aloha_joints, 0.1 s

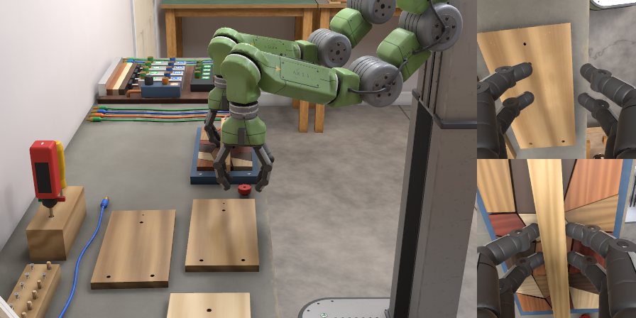R joints -25 -10 48 66 133 130 -18, 450 -24 49, 1 0 -100, -100 6 -1, 23, tips 18 -23 146, 18 16 146, -18 18 147, -18 -20 147. L joints 19 -30 66 72 53 -138 26, 407 313 89, 0 0 -100, -99 13 0, 50, tips 19 32 147, 18 -34 147, -18 -34 147, -18 34 147. Torso joints 804. Base. Camera 424 1557 679, 0 -92 -40, -100 0 0
[0.338, -0.522, 1.156, 1.252, 0.917, -2.412, 0.455, 0.40, 0.019, 0.032, 0.147, 0.018, -0.034, 0.147, -0.018, -0.034, 0.147, -0.018, 0.034, 0.147, -0.443, -0.177, 0.831, 1.156, 2.315, 2.269, -0.321, 0.18, 0.018, -0.023, 0.146, 0.018, 0.016, 0.146, -0.018, 0.018, 0.147, -0.018, -0.020, 0.147, 0.804, 0.000, 0.000, 0.000]

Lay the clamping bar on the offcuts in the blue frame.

[0.273, -0.452, 1.190, 1.117, 0.879, -2.356, 0.750, 0.25, 0.019, 0.024, 0.147, 0.018, -0.026, 0.147, -0.018, -0.026, 0.147, -0.018, 0.026, 0.147, -0.442, -0.175, 0.829, 1.154, 2.316, 2.268, -0.321, 0.20, 0.018, -0.024, 0.146, 0.018, 0.018, 0.146, -0.018, 0.020, 0.147, -0.018, -0.020, 0.146, 0.804, 0.000, 0.000, 0.000]
